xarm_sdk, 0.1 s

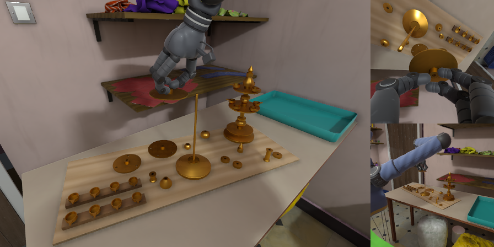R 733 -104 308, 39 20 -90, -20 97 13, 1, tips 0 -15 161, 15 20 163, -15 -3 156. Camera 282 136 478, 73 -48 -49, -55 -84 2
arm.set_servo_cartesian([733.1, -104.0, 307.9, 171.9, 24.8, -171.5])
arm.set_gripper_position(4)
arm.move_thumb(0.0, -14.8, 160.5)
arm.move_index(15.2, 20.2, 162.7)
arm.move_middle(-15.2, -3.3, 155.6)

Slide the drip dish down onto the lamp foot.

arm.set_servo_cartesian([713.4, -144.7, 328.6, 172.5, 24.6, -171.2])
arm.set_gripper_position(0)
arm.move_thumb(0.0, 5.0, 146.2)
arm.move_index(15.2, -5.7, 147.6)
arm.move_middle(-15.2, -9.7, 151.2)
